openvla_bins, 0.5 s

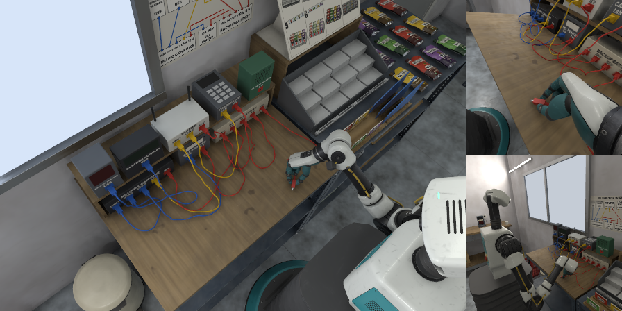R 220 94 1253, -13 78 61, -97 -23 9, 0, tips 15 34 124, 16 56 125, 6 43 70, -10 40 62, -21 39 56. Base. Camera 1967, 5 -50 -86

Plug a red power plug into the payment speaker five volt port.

129 122 118 126 135 133 0 128 128 128 128 128 128 128 128 125 128 128 125 127 128 126 128 128 128
